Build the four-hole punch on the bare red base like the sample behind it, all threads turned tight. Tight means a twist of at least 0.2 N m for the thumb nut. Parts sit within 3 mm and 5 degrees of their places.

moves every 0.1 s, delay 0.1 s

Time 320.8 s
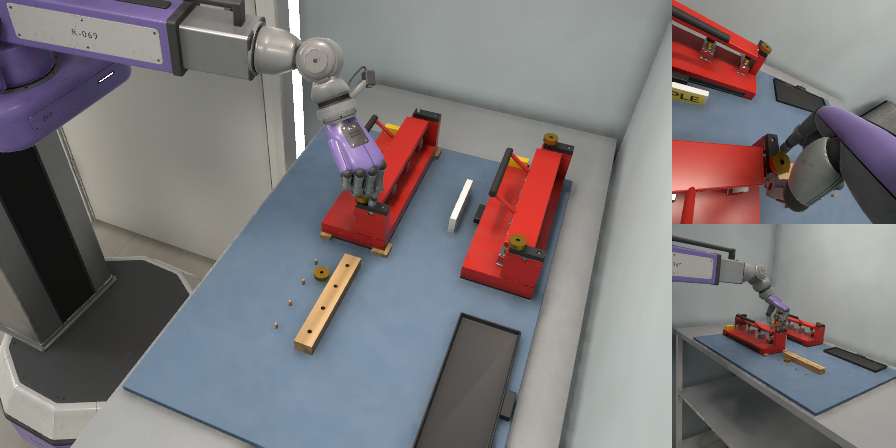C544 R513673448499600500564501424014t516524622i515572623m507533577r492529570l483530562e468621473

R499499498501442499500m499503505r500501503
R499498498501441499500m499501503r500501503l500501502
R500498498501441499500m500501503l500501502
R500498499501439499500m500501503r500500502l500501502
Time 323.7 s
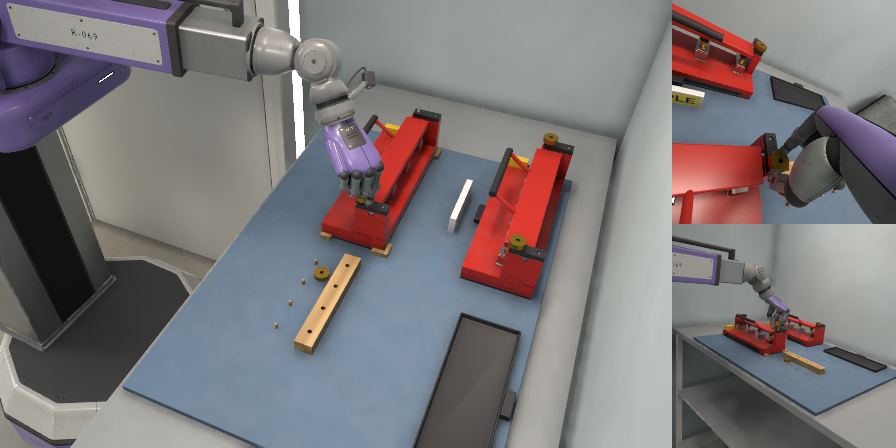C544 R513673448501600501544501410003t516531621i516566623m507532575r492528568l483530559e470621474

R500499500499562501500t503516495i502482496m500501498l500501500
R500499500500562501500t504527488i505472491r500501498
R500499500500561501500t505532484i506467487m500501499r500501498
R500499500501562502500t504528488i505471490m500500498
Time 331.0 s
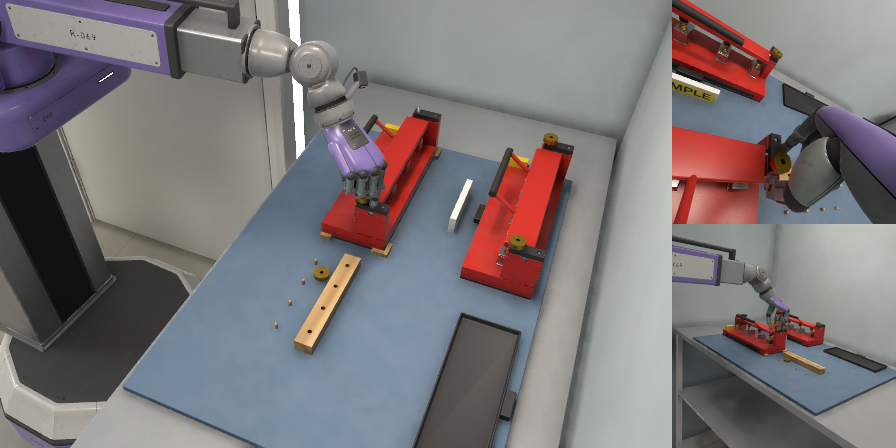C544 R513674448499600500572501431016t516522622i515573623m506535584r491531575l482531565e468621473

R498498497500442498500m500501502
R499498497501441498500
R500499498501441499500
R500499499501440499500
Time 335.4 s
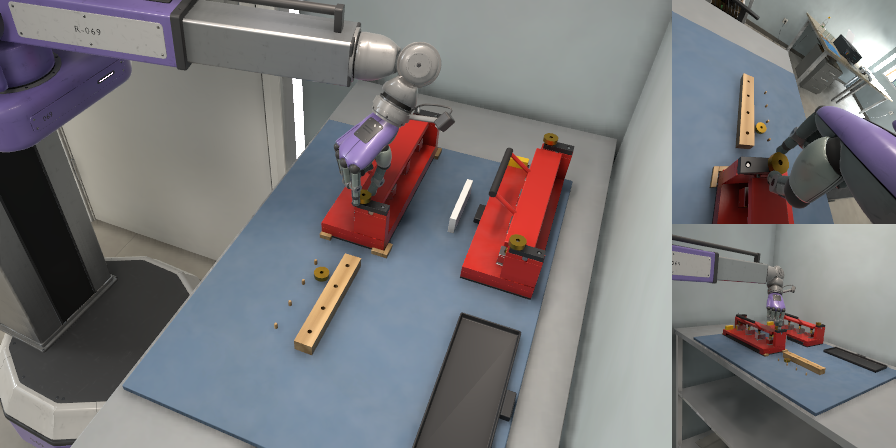C544 R513673448500600500420500440005t514529621i520566623m507533570r492529564l483531556e509622471

R498499500500443499500i501500500r501500500
R497498500500439500500t500499500i502502500
R497498500499438500500t500494500i500507500m500500504r500500503l500499503
R498499500499438499500t501493501i497508500m500502509r499499505l499500509
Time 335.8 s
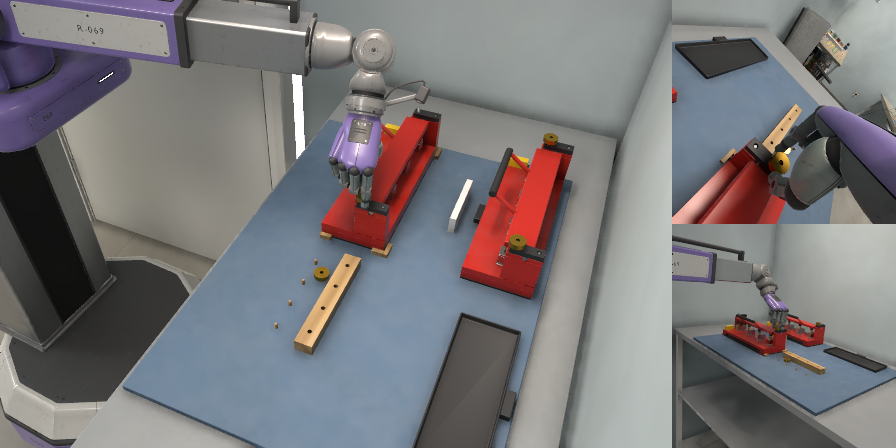C544 R513673448499600501486501401007t514528621i522568623m507533570r493529565l483531556e491621479

R498499500500438498500t501495501i495506500r499501509l499500507
R498499499500440499500i495502500m499503509l500501509
R498499499500440499500m499502507l500501506
R498499499500441498500i498498499m500502507r500501503l500501503
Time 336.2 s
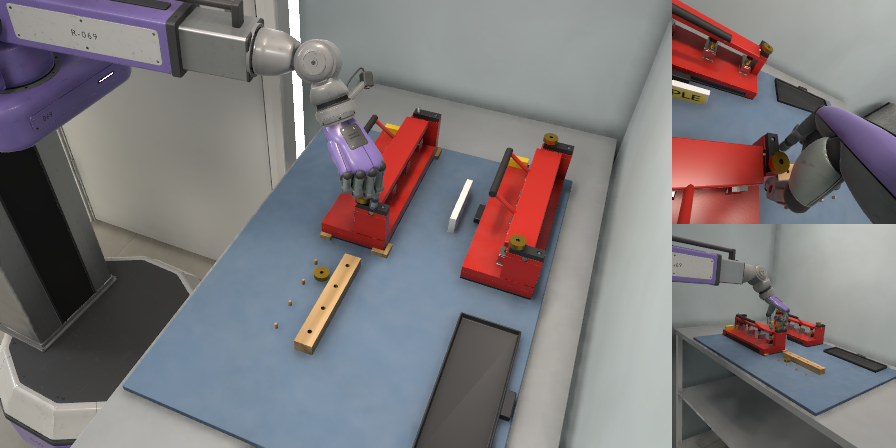C544 R513674448499600500566501425018t515522622i517575623m506535581r492530574l482531565e470621474

R499498498501441498500m500501503r500501503l500501502
R499498498501441498500i499499500m500500502l500501502
R500498498501441499500m500500501l500501503
R500499499501440499500
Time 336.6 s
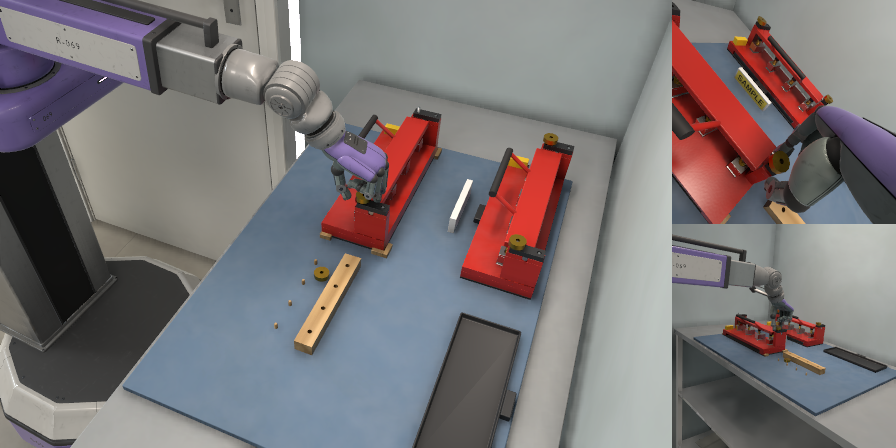C544 R513673448499600499600501497018t515522622i515573623m506536586r492531577l482532568e462621457

R500499499501439499500m500500501
R500499499502439499500l500500501
R500498499502454499500
R499498499502478500500
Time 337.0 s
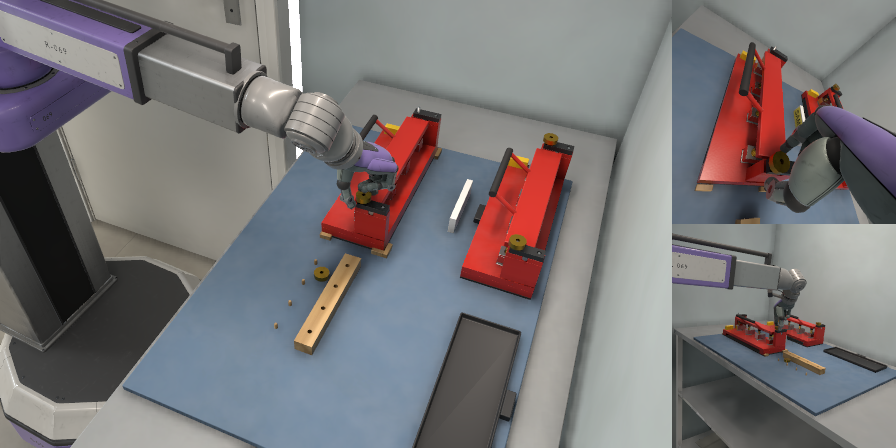C544 R513674448500600499576501565018t515522622i515573623m506536587r492531578l482532570e472622439

hold
hold
R500499500500500500500
Rt500502500i500492499
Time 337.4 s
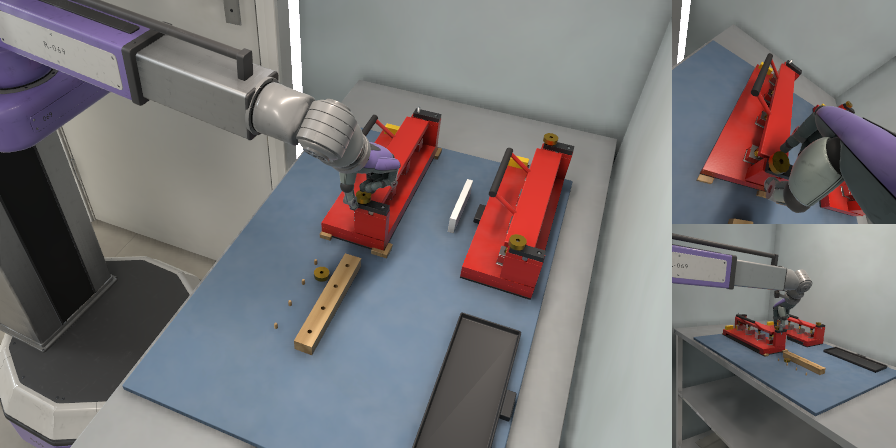C544 R513673447500600500562500578018t515522622i515573623m506536587r492531578l482532570e476622435

Rt500505500
R499499500500501500500
R499499501500502500500t500504500i500502500
Rt500504500
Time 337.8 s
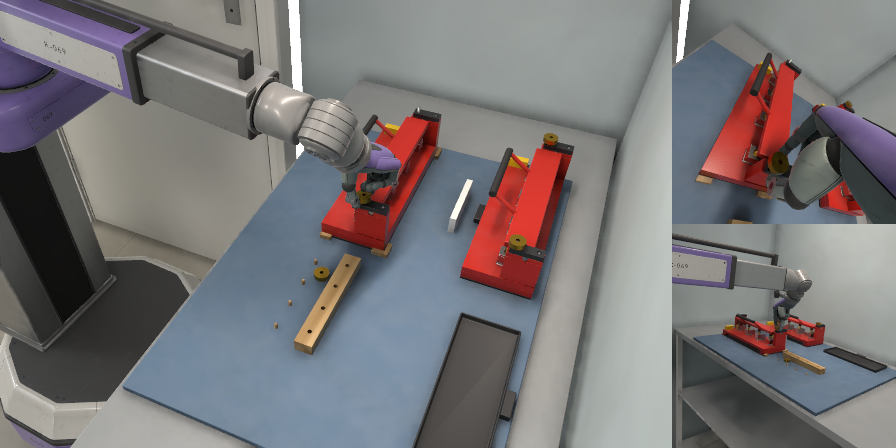C544 R513673448500600500563500578010t515526622i515567623m506536587r492531578l482532570e476622435

R499499500500501500500t501505499i501497500
R499499500500508500500t502518494i503481496m500499496r500499497l501500498
R499499500500529500500t504531486i505467489m500498496r500499496l502499496
R498499500500549500500t505537480i507462483m500498496r500499496
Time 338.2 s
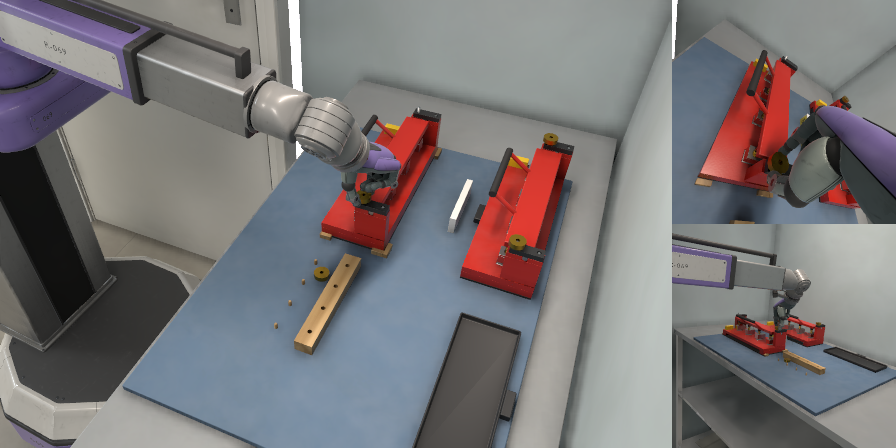C544 R513673448500600500570500572006t515529621i516565623m506536585r492531577l482532569e475622436

R498499501500560500500t505535481i505465484m500498496r500499496l502499496
R498499501500561499500t508535482i505464484m500498496r500499496l501499496
R498499500499559499500t509533484i505466486m500499496r500499496l501499496
R499499500499558500500t511529487i504470489m500499496r500499496l501499496
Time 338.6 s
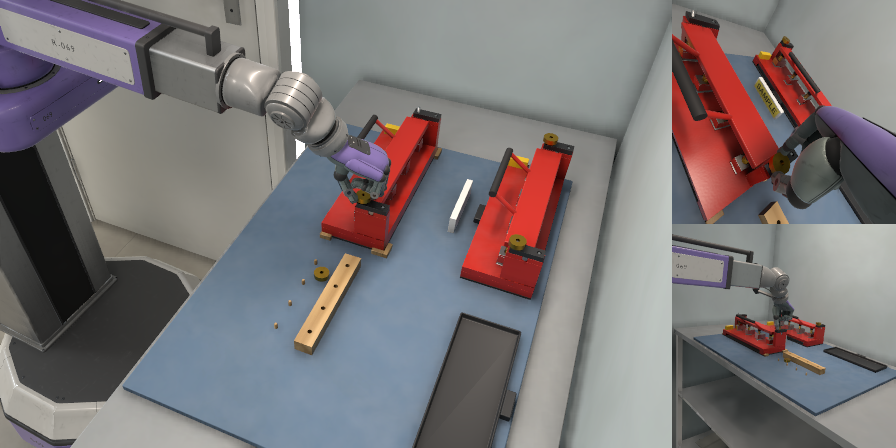C544 R513674448500600501600500499002t510531621i517564622m506533580r492529572l483530563e463622451

R499499501499558500500t510522491i503476493m500499496r500499496l501500497
R499499501499558500500t508515495i501484496m500499496r500499496l501500497
R499499501499560500500t506509498i500490498m501499496r500499496
R500499501499561500500t505505499i498493499m501499496r500500496l500501498
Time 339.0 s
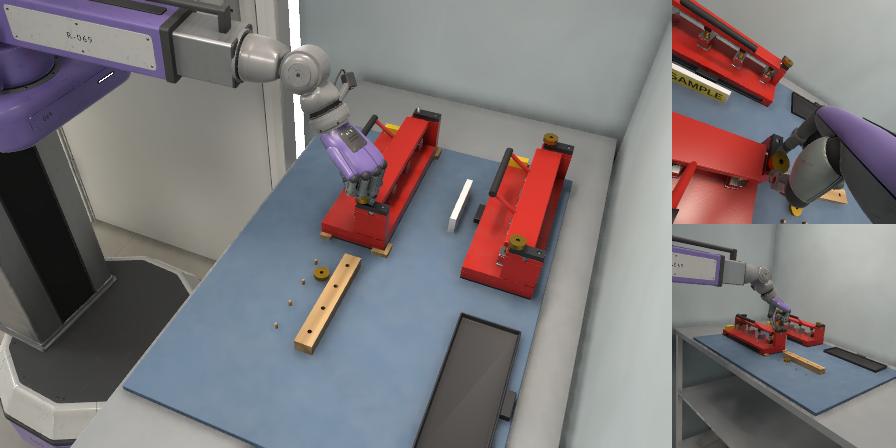C544 R513674448500600502568501427002t515531621i516566623m506532575r492528568l484530559e465621469

R500499500499562501500t503503499i500495499m500500497
R500499500499561501500t501502499i500497499m500501500r499501499l500501502
R500499501499561501500t499502500i500498500m500502503r499501501l500500504
R500499501500561501500t499504499i500496499m500501504r499501502l500500505
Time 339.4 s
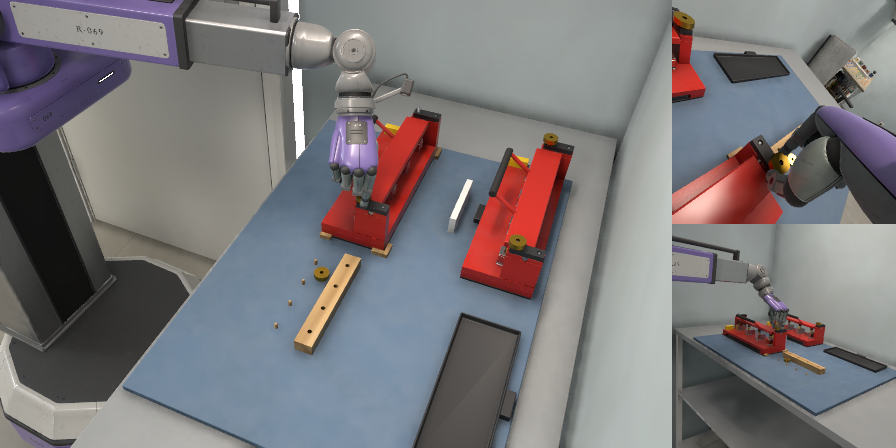C544 R513673448501600501489501401004t517529622i515566623m507532572r492528566l483531558e484622479

R500499500501562501500t500508497i501491498m500500502r500501500l500500503
R500499500501558502500t502509497i502488498m500500498r500500497l501500500
R499498500500537502500t502515495i503482496
R499498500500516502500t503525489i505470490
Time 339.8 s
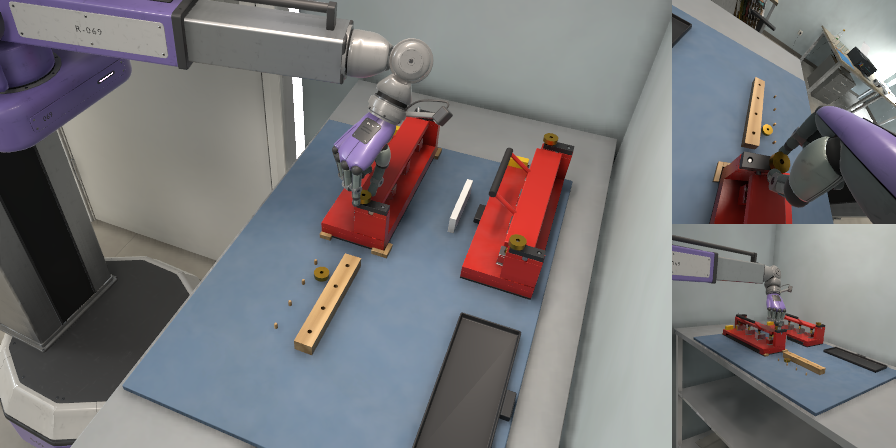C544 R513674448501600500421501439003t516531621i515567623m507533574r492529567l483531560e506622474

Rt504527488i505468488m500500498r500500497l501500499
Rt503523491i503474492r500500497
Rt503521492i502477493m500499498r500500497l500501499
Rt501511496i502488497m500500499r500500499l500501500
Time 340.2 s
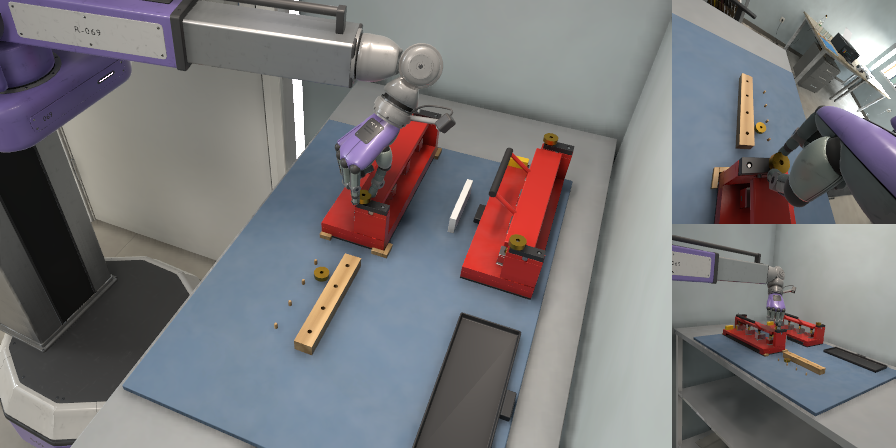C544 R513674448500600500417500444003t516531621i515565623m507533572r492529566l483530558e509622471

R499499501501499499500t499500500i502500500m500500501r500500501l500500501
R499499501501486499500t500499500
R499499500500464500500i501500500
R498499500499447500500t499499500
R498499500500440499500t499498500i500499500
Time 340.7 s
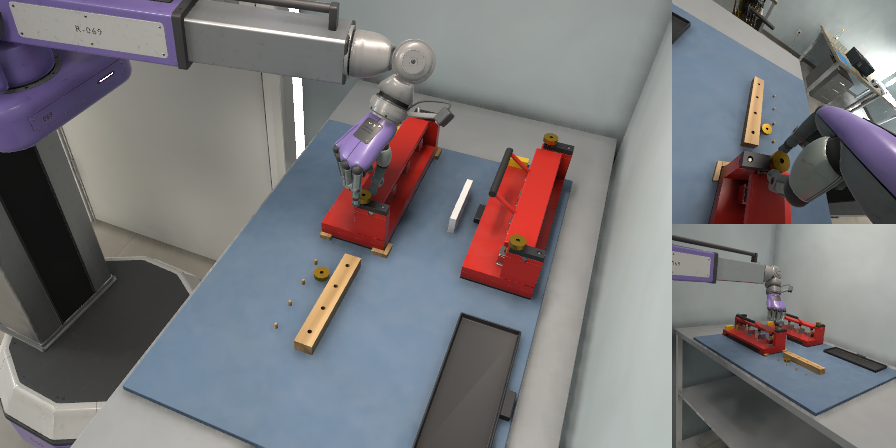C544 R513674448500600501432501427005t516530621i516569623m507533572r492529566l483531558e505622475

R498498500500439499500t499494500i500502500m500500501r500500501l500500501
R498498499499438499500t500493500i500504500m500500505r499501504l500500505
R498499499499438499500t500495500i499505500m499500507r499501506l500500504
R498499499500438499500i499502500m499502510r499501506l500501508
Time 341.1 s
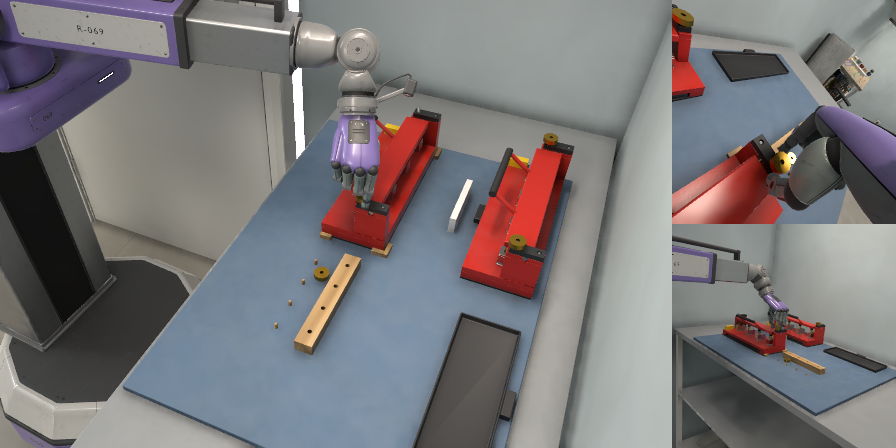C544 R513674448500600501498501400010t515526621i516570623m507533573r492529567l482531559e482622479

R498499499500440498500m499502505r500502505
R498499498500440498500m500501503r500501503
R498499498500441498500m500501503r500501503
R499498498501442499500m500501503l500501502
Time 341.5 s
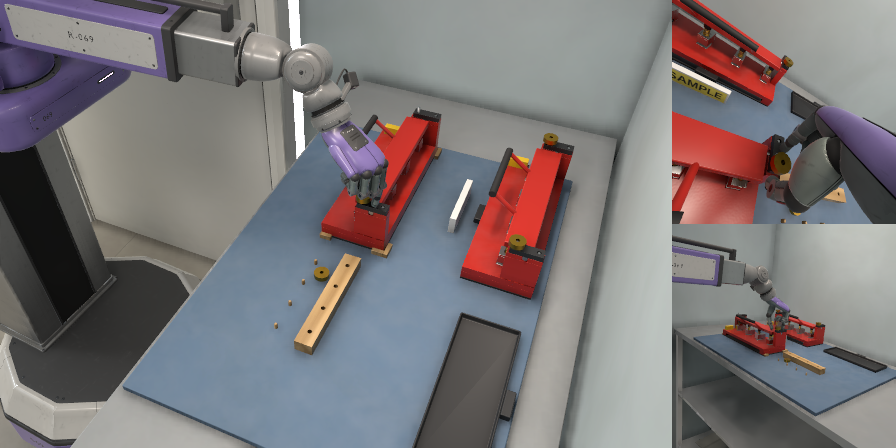C544 R513674448499600500581501441015t515523621i516573623m506534582r492531575l482531567e465622468

R499498498501441499500m500501503r500500502l500501502
R500498498501440499500m500501502l500501502
R500499498501439498500m500501502l500501502
R500499499502439499500
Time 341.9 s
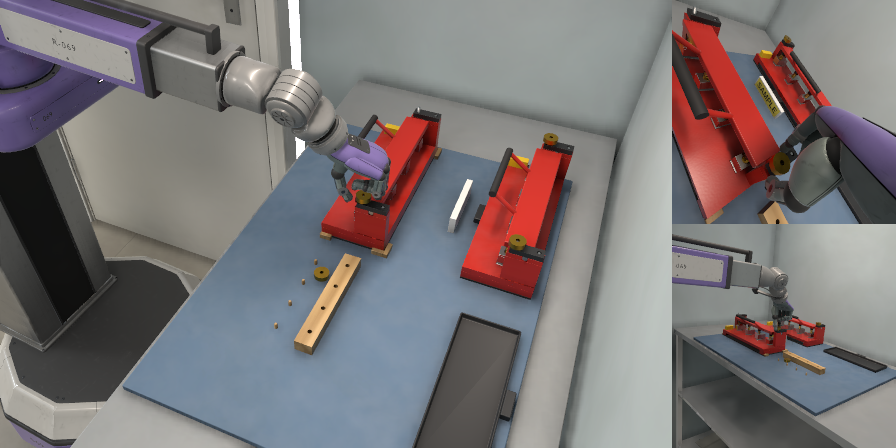C544 R513674448499600499598501520016t515523621i516573623m506535585r491531578l482532569e464621450

R499499499502448500500l500500501
R500498499502469500500
hold
hold
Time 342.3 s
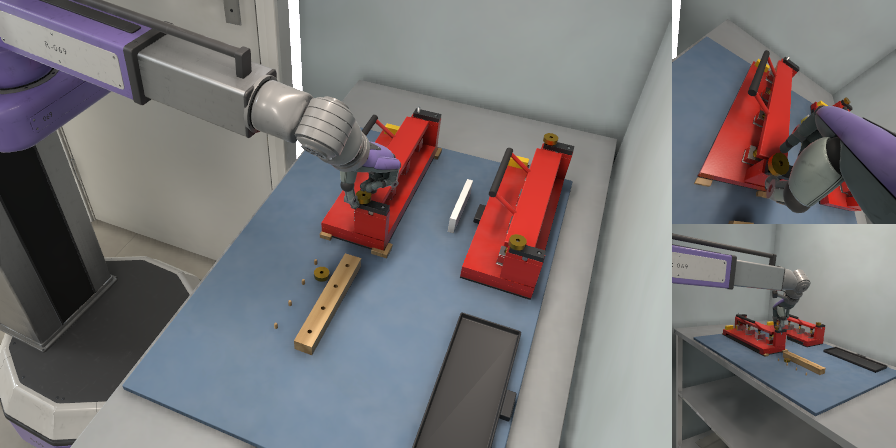C544 R513674448501600500563500577016t515523621i515573623m506536587r491531578l482532570e476622436

hold
R498499499i499499500
R498499499500501500500t500504501i499495500
R498499499i500494500
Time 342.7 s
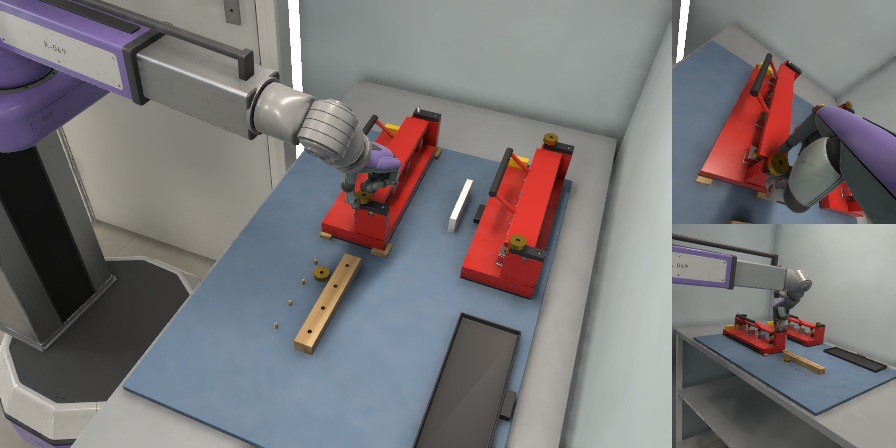C544 R513673448500600500562500578016t515523621i515572623m506536587r491531578l482532570e476622435

R498499499500502500500t500504500i501494499
Ri500498500
R498499500500505500500t501510497i502489498m500500499r500500498l501500499
R498499500500524500500t502523491i504475493m500498496r500499496l501499497
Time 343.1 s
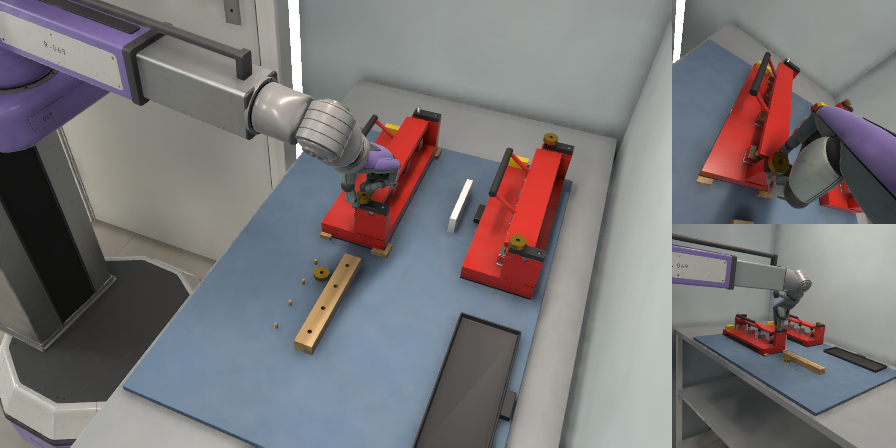C544 R513673448500600500564500577009t515528622i515568623m506536587r491531578l482532570e476622435

R498499500500546500500t504533484i507462485m500498496r500499496l502499496
R498499500500559500500t505535482i507459482m500498496r500499496l502499496
R498499500499561500500m500498496r500499496l502500496
R498499500499559500500t507532483i507462483m500498496r500499496l501499496
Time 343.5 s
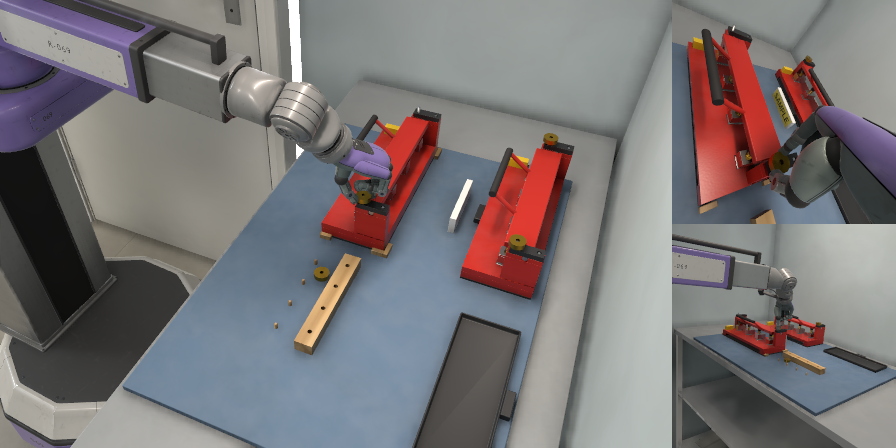C544 R513674448499600501597501524002t513531621i516565623m506534582r492530574l483531565e466622445

R498499500499558499500t506527488i505468488m500499496r500499496l501499496
R498499500499558499500t505518493i503476493m500499496r500499496l500499496
R498499500499559500500t504510497i502485497m500499496r500499496l500500496
R499499500499560500500t503504498i501491498m500499496r500499496
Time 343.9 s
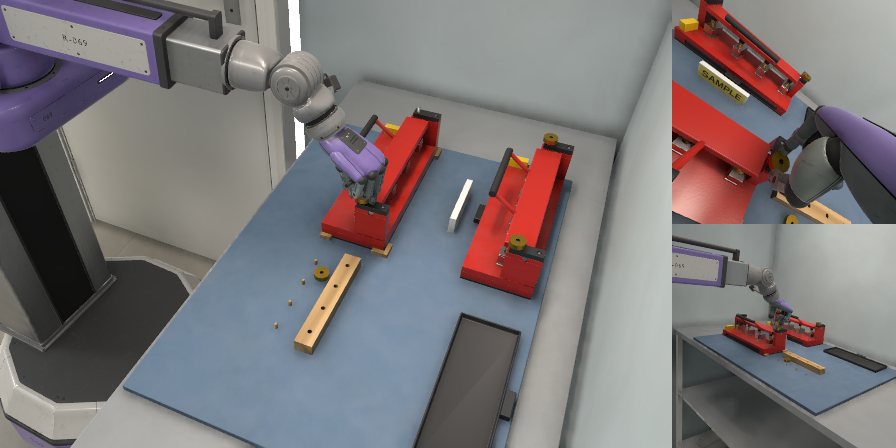C544 R513674448500600501589501454002t514532621i515565623m507532578r492529570l484530561e462622464

R499499500499560500500t502502500i501493499m500499496r500499496
R499499501499561501500t501502499i500496499m500500498r500500497l500501500
R499499501499562501500t500504499i500495499m500501499r500501499l500501502
R500499500499561501500t501508498i501490498m500501499r500501499l500500502
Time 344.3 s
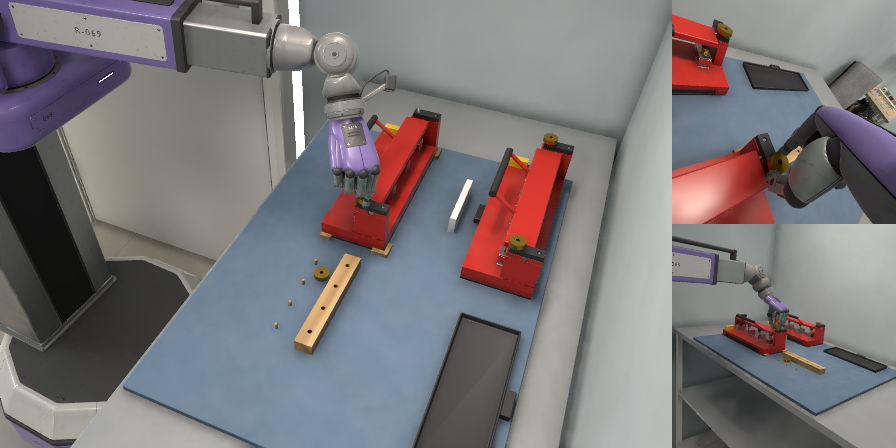C544 R513674448501600501515501401004t516529621i515566623m507532573r492528566l483531558e477622477

R500499500500561501500t502515495i503482496m500501500
R500499500500562501500t504527489i505471491r500501498l501500501
R500499500500560501500t505531485i506467487m500500499l501500500
R500499500500542502500t504526489i504473491m500500498r500500497l501500499
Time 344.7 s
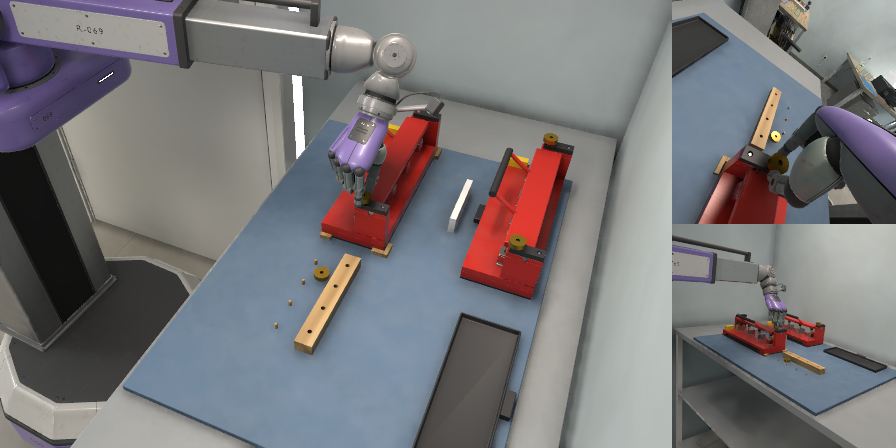C544 R513674448502600500435501424003t515530621i516563622m507533573r492529566l483531559e499622477

R500499500501519501500t503518494i503482495m500500497r499500496
Rt503511496i501488497l500500499
Rt503507498i498492498
Rt503504499i499494499
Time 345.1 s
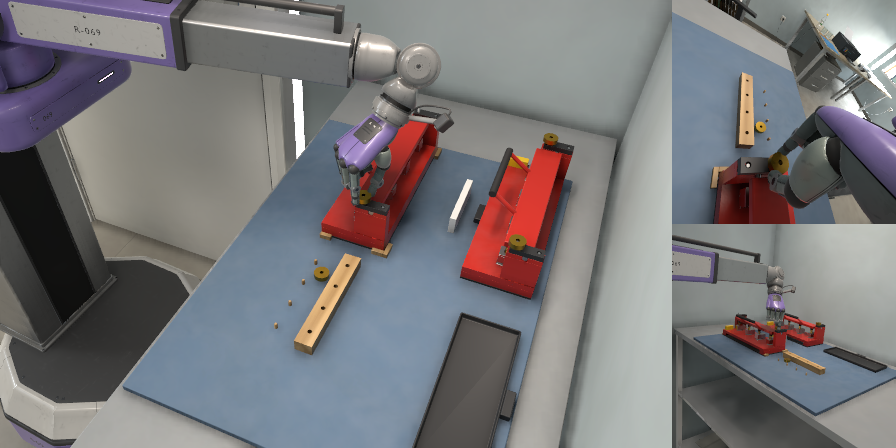C544 R513674448501600500417501444003t515530621i516565623m507533570r492529564l483531557e509622471

Rt501503499i500496499r500500499
R499499500500499500500t500501500i501499500r500500501
R499499500500490500500t499500500i501500500
R499499499500469500500i501500500
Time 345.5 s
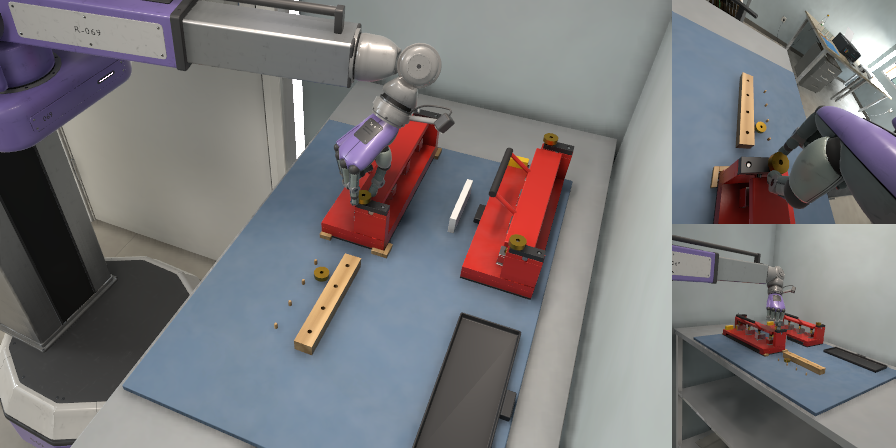C544 R513674448500600500417500444005t515529621i515566623m507533570r492529564l483531557e509622471

R498499499500450500500t500499500r500500499
R498499500500440500500i501500500r500500499
R498498500499438499500t499496499i500503500
R498498500499438499500t500494500i500506500m500502505r500500503l500500502
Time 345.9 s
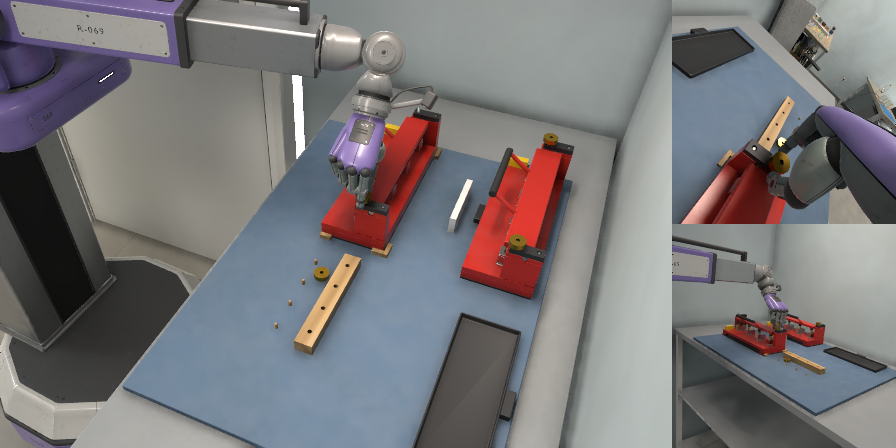C544 R513674448499600501473501404007t515528621i517568623m507533570r492529565l483531557e495622478

R497499499500438499500i499505500m500501510l500501509
R498499499500438499500t500497501m500500510r499501509l500500507
R498499499500438498500m500502509l500501509
R498499499500441498500i499500500
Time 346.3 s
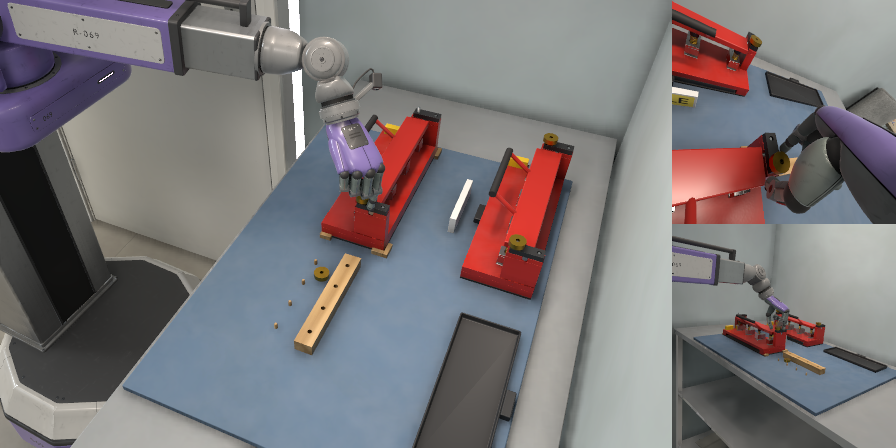C544 R513674448499600501547501412016t515522622i516573623m507533579r492529570l482531563e473622475

R498498498500442498500m499503504r500501503l500502506
R500498500501443498500m499501503r500501503l500501502
R502498503501444499500i501496500r500501502l500501502
R504499508501441499500i502495500m500500502l500500502
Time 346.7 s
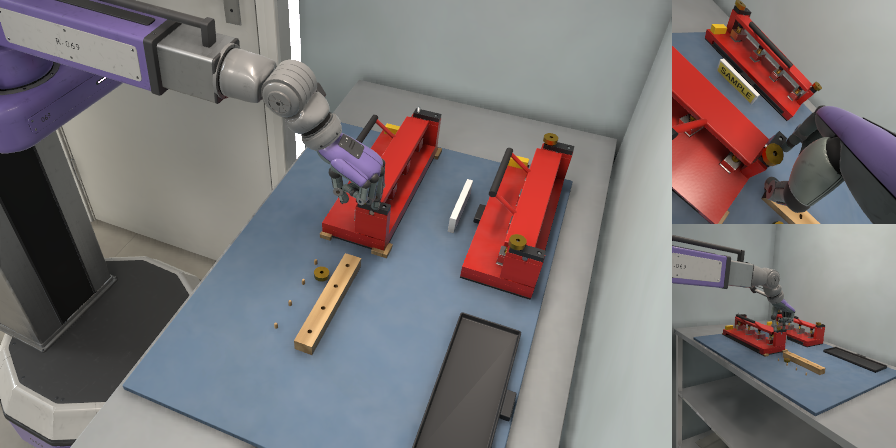C544 R511674444499600499598501482019t515522622i514575623m506536585r491531577l482532569e461622459

R504499512502438499500
R500498501501438499500i500499500
R499498498501442500500i500501500
R499499499501462500500
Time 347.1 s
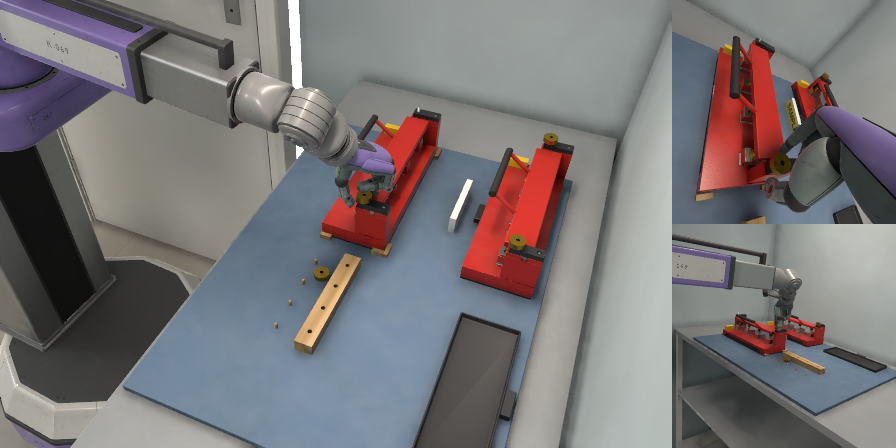C544 R513674448501600499579500562017t515522622i515571623m506536587r491531578l481532571e469622442

R499499499502484500500
hold
hold
R499499500500500501500
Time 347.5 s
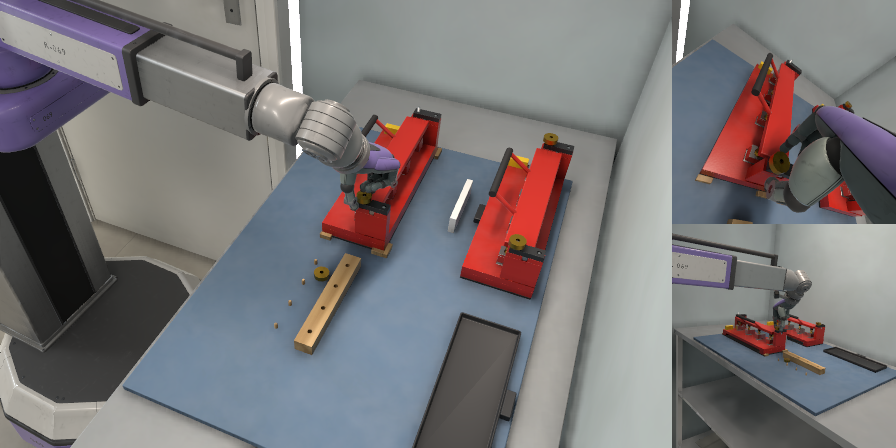C544 R513674448501600500562499578017t515522622i516572623m506536587r491531578l481532571e476622435

hold
hold
R499499500t500504500i499498500
R499499500500501500500t500505500i499497500
R500499500t501505500i500496500
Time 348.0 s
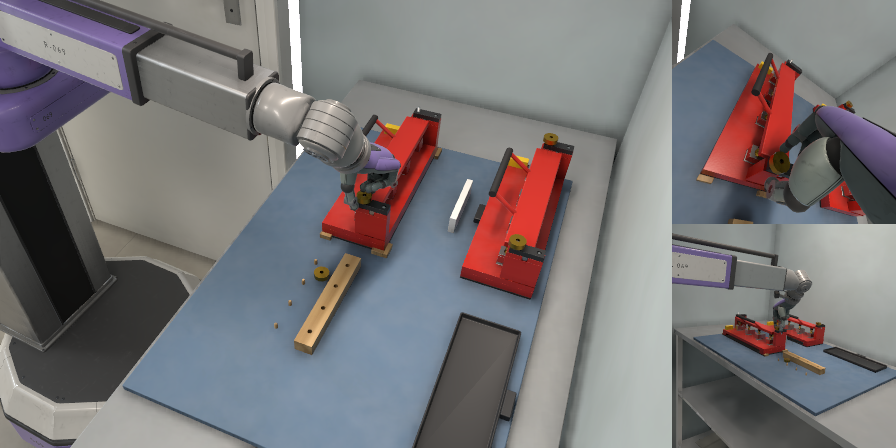C544 R513674448500600500562500578016t515522622i515572623m506536587r491531578l481532571e476622435

R500499500500502500500t500505500i500495500
Rt501504499i501495499
R499499500500505500500t501516495i502482496m500499497r500499497l501500498
R498499500500525500500t503528488i505470490m500498496r500499496l502499496
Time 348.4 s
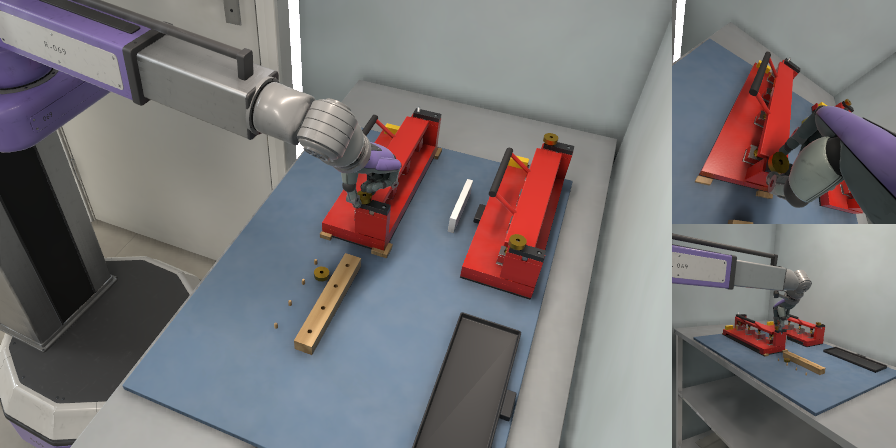C544 R513674448500600500564500577008t515528622i515567623m506536587r491531578l481532571e476622435

R498499500500546500500t505536481i508461484m500498496r500499496
R497499500500558500500t506536481i507462483m500498496r500499496l502500496
R498499500500561500500m501498496r500499496l502500496
R498499500499560499500t507531485i506465486m501499496r500499496l501500496
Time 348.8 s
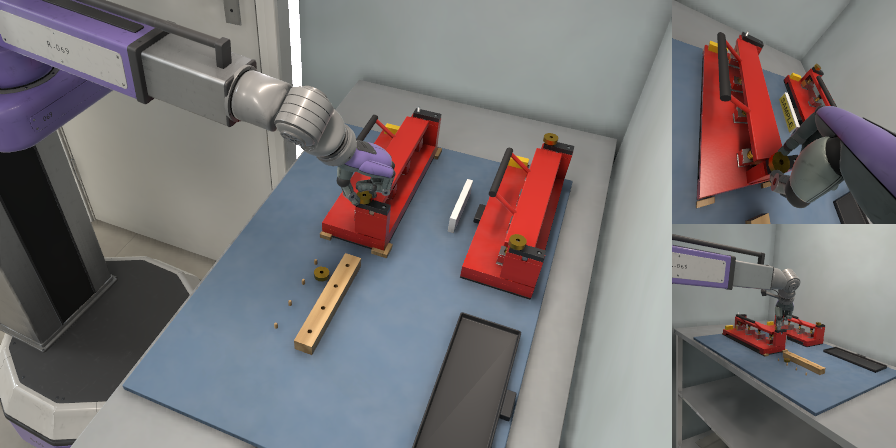C544 R513674448499600501594501534002t513531621i516565623m506534582r492530574l483531566e466622445

R498499501499559499500t507525489i505471490m500499496r500499496l501499496
R498499501499558500500t506517493i503480494m500499496r500499496l501500496
R499499501499558500500t505510497i502486497m500499496r500499496l501500496
R499499500499559500500t503505499i501492499m500499496r500499496
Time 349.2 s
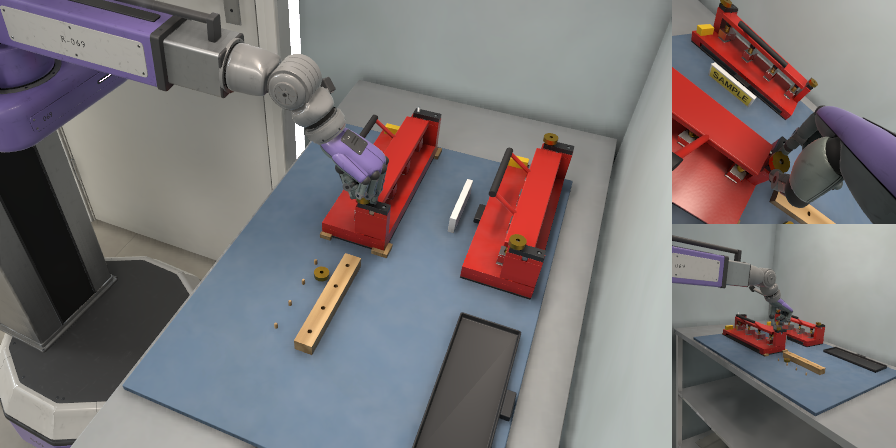C544 R513674448500600501589501454002t514532621i515566623m507533577r492529570l483530561e463622464

R500499500499560500500m500499496r500500496l500500498
R500499500499561501500t502507498i501489498m500500497
R500499501499561501500t502506498i501493498m500500497r500500497
R499499501500561501500t502504499i500495499m500501498r500501498
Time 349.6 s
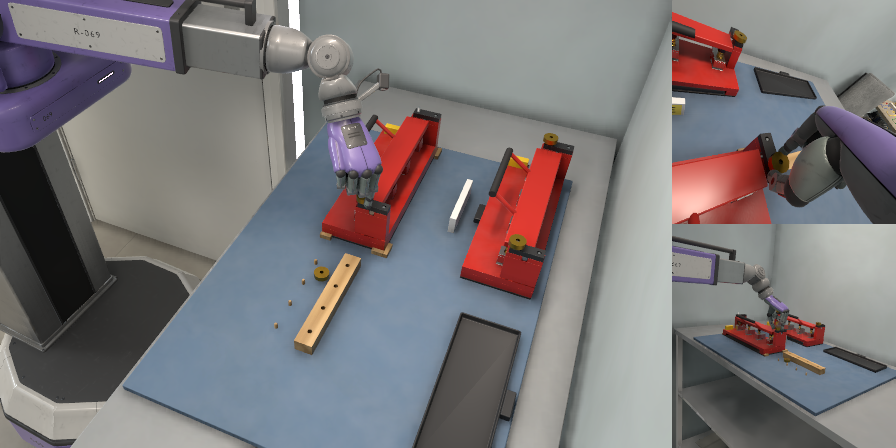C544 R513674448501600501525501403003t515530622i515566623m507532573r492528566l483531557e477622478

R499499500500562501500t502505499i501494499m500501501l501500502
R500499500500562502500t502512496i502485497m500501503r500501501l500500504
R500499500501560502500t504525490i505473492
R500499500501541502500t505531485i506467487m500500501r499501499l500500502
